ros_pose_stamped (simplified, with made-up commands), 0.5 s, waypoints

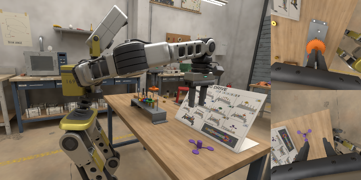R 499 -322 246, 0 0 -100, -93 -37 0, 43. L 413 112 250, 0 0 -100, -93 -37 0, 7. Base. Camera 232 -822 407, 5 97 -22, 100 -5 2
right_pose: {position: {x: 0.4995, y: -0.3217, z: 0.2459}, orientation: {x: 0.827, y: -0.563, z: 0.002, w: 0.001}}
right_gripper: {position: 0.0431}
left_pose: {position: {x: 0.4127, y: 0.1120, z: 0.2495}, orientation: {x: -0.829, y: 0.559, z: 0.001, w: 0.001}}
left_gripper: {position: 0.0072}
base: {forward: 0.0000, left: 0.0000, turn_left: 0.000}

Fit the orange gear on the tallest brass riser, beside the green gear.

right_pose: {position: {x: 0.4995, y: -0.3218, z: 0.2458}, orientation: {x: 0.827, y: -0.563, z: 0.002, w: 0.001}}
left_pose: {position: {x: 0.4152, y: 0.1066, z: 0.2115}, orientation: {x: -0.829, y: 0.559, z: 0.000, w: 0.001}}
left_gripper: {position: 0.0002}
